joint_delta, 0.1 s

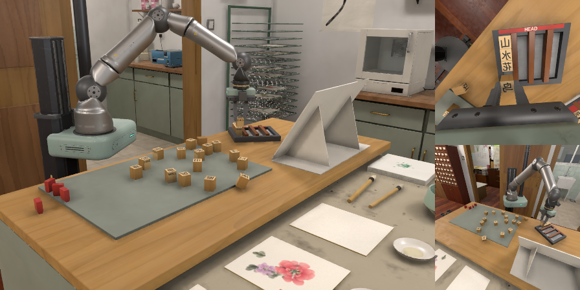R joints -40 42 -33 86 25 60 70, 593 180 95, 0 0 -100, 94 35 0, 27. Torso joints 511. Base. Camera 835 -1341 468, -21 93 -30, 98 22 1

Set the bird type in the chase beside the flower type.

R504511507508507481495473 B500500500
